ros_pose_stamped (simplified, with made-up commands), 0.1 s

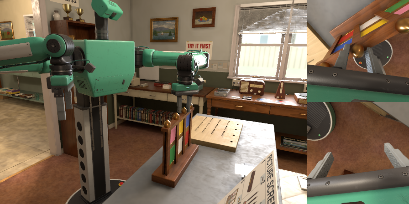R 436 -411 320, 0 0 -100, 82 -58 0, 110. L 580 65 253, 0 0 -100, -43 -90 0, 35. Base. Camera 1106 -704 527, -66 71 -25, 73 68 1
right_pose: {position: {x: 0.4364, y: -0.4114, z: 0.3200}, orientation: {x: -0.888, y: -0.459, z: 0.000, w: 0.000}}
right_gripper: {position: 0.1100}
left_pose: {position: {x: 0.5799, y: 0.0647, z: 0.2529}, orientation: {x: -0.975, y: 0.221, z: 0.000, w: 0.000}}
left_gripper: {position: 0.0346}
base: {forward: 0.0000, left: 0.0000, turn_left: 0.000}

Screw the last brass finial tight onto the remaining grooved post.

right_pose: {position: {x: 0.4363, y: -0.4114, z: 0.3201}, orientation: {x: -0.888, y: -0.459, z: 0.000, w: 0.000}}
left_pose: {position: {x: 0.5802, y: 0.0654, z: 0.2531}, orientation: {x: -0.999, y: 0.044, z: 0.001, w: 0.001}}
